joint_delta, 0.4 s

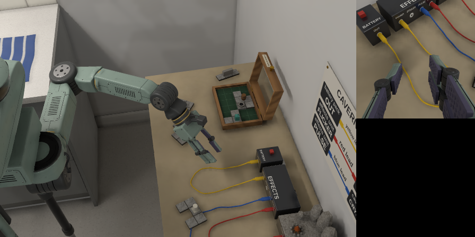R joints -91 93 83 123 78 51 8, 712 93 899, 55 -43 -72, -62 -79 0, 40. Torso joints 600. Camera 590 -692 1976, 2 66 -75, 99 -9 -6

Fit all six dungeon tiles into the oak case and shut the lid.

R519447484562432530624500
